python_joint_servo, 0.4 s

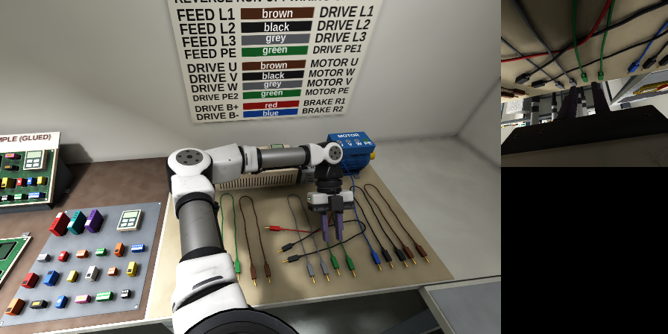R joints -19 88 99 98 50 90 103, 537 -259 56, -69 0 -73, 1 -100 0, 26. Torso joints 663. Base. Head -6 43. Camera 252 -8 607, 72 -7 -69, -10 -100 0
arm.servo_j([-0.334, 1.542, 1.728, 1.717, 0.881, 1.579, 1.799])
arm.gripper.move(0.026)
torso.move(0.663)
base.move(0.000, 0.000, 0.000)
head.move(-0.099, 0.759)

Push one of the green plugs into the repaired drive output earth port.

arm.servo_j([-0.333, 1.532, 1.733, 1.713, 0.874, 1.581, 1.798])
